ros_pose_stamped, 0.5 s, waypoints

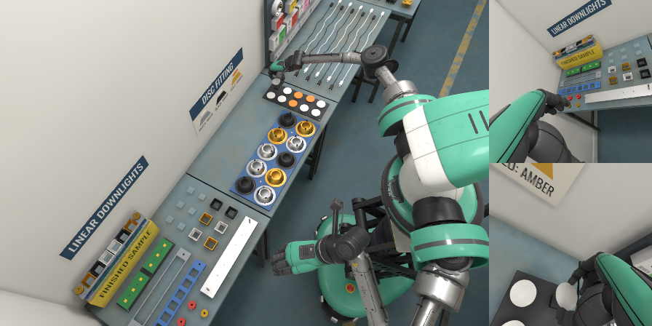R 440 -723 59, 1 -2 -100, 73 -68 2, 23, tips 15 21 124, 15 74 125, 6 44 72, -9 40 64, -21 39 58. L 413 220 387, 0 0 -100, -100 0 0, 96, tips 15 12 123, 21 -106 124, 4 -106 125, -13 -107 122, -28 -104 102. Base. Camera 488 451 1318, 7 -49 -87, -100 -2 -7
right_pose: {position: {x: 0.4395, y: -0.7231, z: 0.0592}, orientation: {x: 0.917, y: 0.398, z: 0.002, w: 0.011}}
right_gripper: {position: 0.0228}
right_thumb: {thumb_x: 0.0151, thumb_y: 0.0209, thumb_z: 0.1243}
right_index: {index_x: 0.0151, index_y: 0.0736, index_z: 0.1249}
right_middle: {middle_x: 0.0061, middle_y: 0.0438, middle_z: 0.0716}
right_ring: {ring_x: -0.0094, ring_y: 0.0400, ring_z: 0.0638}
right_little: {little_x: -0.0211, little_y: 0.0392, little_z: 0.0576}
left_pose: {position: {x: 0.4127, y: 0.2197, z: 0.3866}, orientation: {x: 0.707, y: -0.707, z: -0.002, w: 0.001}}
left_gripper: {position: 0.0960}
left_thumb: {thumb_x: 0.0151, thumb_y: 0.0120, thumb_z: 0.1231}
left_index: {index_x: 0.0211, index_y: -0.1057, index_z: 0.1242}
left_middle: {middle_x: 0.0040, middle_y: -0.1062, middle_z: 0.1253}
left_ring: {ring_x: -0.0125, ring_y: -0.1069, ring_z: 0.1215}
left_little: {little_x: -0.0281, little_y: -0.1044, little_z: 0.1022}
base: {forward: 0.0000, left: 0.0000, turn_left: 0.000}

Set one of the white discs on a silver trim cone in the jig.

right_pose: {position: {x: 0.4512, y: -0.6074, z: 0.0751}, orientation: {x: 0.891, y: 0.454, z: 0.000, w: 0.006}}
right_gripper: {position: 0.0190}
right_thumb: {thumb_x: 0.0151, thumb_y: 0.0234, thumb_z: 0.1238}
right_index: {index_x: 0.0153, index_y: 0.0717, index_z: 0.1249}
right_middle: {middle_x: 0.0061, middle_y: 0.0438, middle_z: 0.0721}
right_ring: {ring_x: -0.0095, ring_y: 0.0401, ring_z: 0.0639}
right_little: {little_x: -0.0210, little_y: 0.0392, little_z: 0.0573}
left_pose: {position: {x: 0.4126, y: 0.2201, z: 0.3866}, orientation: {x: 0.707, y: -0.707, z: -0.001, w: 0.001}}
